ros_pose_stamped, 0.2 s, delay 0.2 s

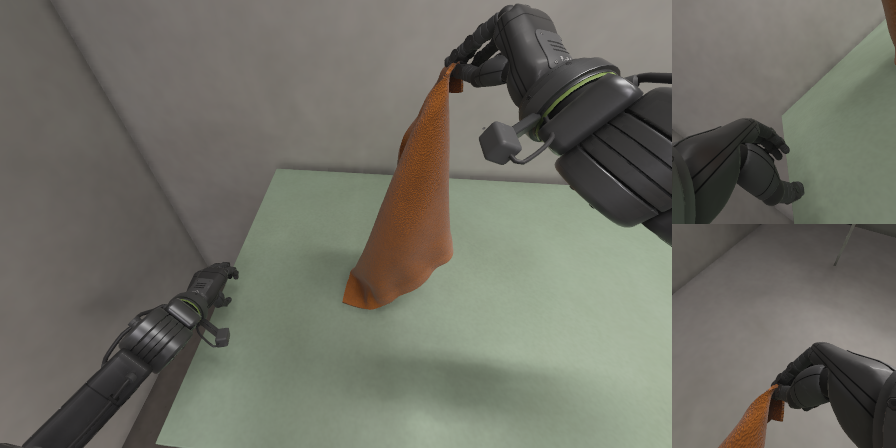R 490 -97 1290, 79 41 -46, 50 0 87, 0, tips 13 36 104, 19 43 106, 4 42 106, -11 38 102, -23 40 92. L 416 270 863, 41 0 -91, -91 0 -41, 38, tips 12 -14 104, 18 -65 105, 3 -65 105, -10 -65 102, -23 -67 92. Base. Head 6 46. Camera 133 8 1383, 69 7 -72, 10 -100 0
right_pose: {position: {x: 0.4895, y: -0.0972, z: 1.2900}, orientation: {x: 0.525, y: 0.673, z: 0.473, w: 0.219}}
right_gripper: {position: 0.0000}
right_thumb: {thumb_x: 0.0134, thumb_y: 0.0360, thumb_z: 0.1045}
right_index: {index_x: 0.0191, index_y: 0.0431, index_z: 0.1059}
right_middle: {middle_x: 0.0038, middle_y: 0.0419, middle_z: 0.1057}
right_ring: {ring_x: -0.0108, ring_y: 0.0383, ring_z: 0.1023}
right_little: {little_x: -0.0235, little_y: 0.0397, little_z: 0.0918}
left_pose: {position: {x: 0.4162, y: 0.2704, z: 0.8631}, orientation: {x: -0.692, y: 0.692, z: -0.147, w: 0.147}}
left_gripper: {position: 0.0382}
left_thumb: {thumb_x: 0.0125, thumb_y: -0.0139, thumb_z: 0.1043}
left_index: {index_x: 0.0176, index_y: -0.0647, index_z: 0.1051}
left_middle: {middle_x: 0.0031, middle_y: -0.0648, middle_z: 0.1051}
left_ring: {ring_x: -0.0105, ring_y: -0.0648, ring_z: 0.1019}
left_little: {little_x: -0.0233, little_y: -0.0670, little_z: 0.0917}
base: {forward: 0.0000, left: 0.0000, turn_left: 0.000}
head: {pan: 0.099, tilt: 0.798}

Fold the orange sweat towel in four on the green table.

right_pose: {position: {x: 0.4894, y: -0.0974, z: 1.2900}, orientation: {x: 0.525, y: 0.673, z: 0.473, w: 0.218}}
right_thumb: {thumb_x: 0.0182, thumb_y: 0.0732, thumb_z: 0.0796}
right_index: {index_x: 0.0147, index_y: 0.0194, index_z: 0.0926}
right_middle: {middle_x: 0.0042, middle_y: 0.0302, middle_z: 0.0990}
right_ring: {ring_x: -0.0108, ring_y: 0.0382, ring_z: 0.1023}
right_little: {little_x: -0.0234, little_y: 0.0404, little_z: 0.0918}
left_pose: {position: {x: 0.4162, y: 0.2705, z: 0.8631}, orientation: {x: -0.692, y: 0.692, z: -0.146, w: 0.147}}
left_thumb: {thumb_x: 0.0126, thumb_y: -0.0137, thumb_z: 0.1043}
left_index: {index_x: 0.0176, index_y: -0.0648, index_z: 0.1050}
left_middle: {middle_x: 0.0032, middle_y: -0.0648, middle_z: 0.1050}
left_ring: {ring_x: -0.0104, ring_y: -0.0650, ring_z: 0.1019}
left_little: {little_x: -0.0233, little_y: -0.0672, little_z: 0.0917}
head: {pan: 0.101, tilt: 0.798}
